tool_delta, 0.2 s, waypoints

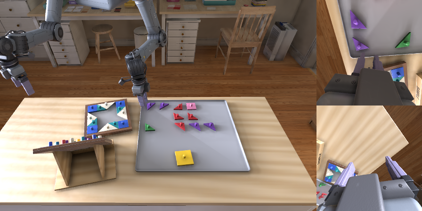R -622 579 734, 0 100 0, -81 0 59, 94. L -84 719 787, 11 99 -3, -26 0 -96, 27. Camera 788, -1 69 72, 100 1 0

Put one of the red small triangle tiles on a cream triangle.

R500500500 L597465517501492491500
